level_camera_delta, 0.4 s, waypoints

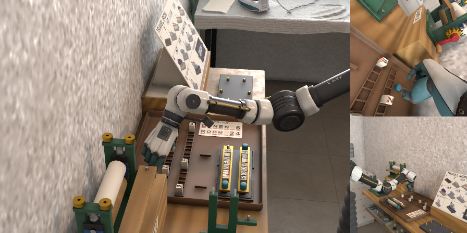R -61 945 1196, -28 96 8, -33 -1 -94, 16, tips 15 25 124, 16 68 125, 7 43 74, -10 40 66, -21 39 59. Base. Camera 1874, 0 54 84, 100 1 0

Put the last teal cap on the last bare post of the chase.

R484524504502497502500t500500500i500499500m500500500r500500500l500500500 B500500500
